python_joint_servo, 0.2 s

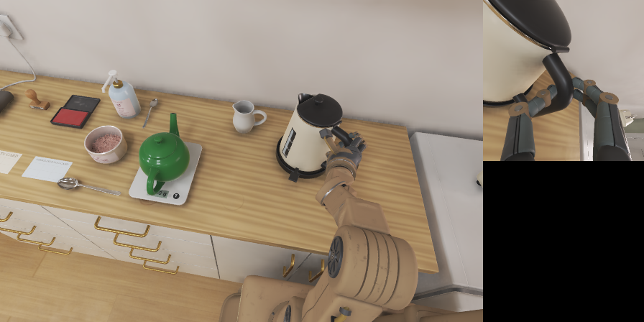R joints 95 6 133 30 -34 33, -19 -416 192, -26 -90 -36, -68 -10 73, 17, tips 0 -14 120, 10 17 123, -10 17 123. Torso joints 412. Camera 185 39 722, 7 -55 -83, -99 -17 3
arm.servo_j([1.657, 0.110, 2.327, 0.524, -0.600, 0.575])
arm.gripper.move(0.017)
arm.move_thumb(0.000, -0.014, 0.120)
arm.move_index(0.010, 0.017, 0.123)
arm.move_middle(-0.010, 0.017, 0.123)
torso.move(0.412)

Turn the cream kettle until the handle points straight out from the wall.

arm.servo_j([1.513, 0.111, 2.328, 0.955, -0.697, 0.354])
arm.gripper.move(0.002)
arm.move_thumb(0.000, 0.013, 0.105)
arm.move_index(0.010, -0.009, 0.111)
arm.move_middle(-0.010, -0.010, 0.110)
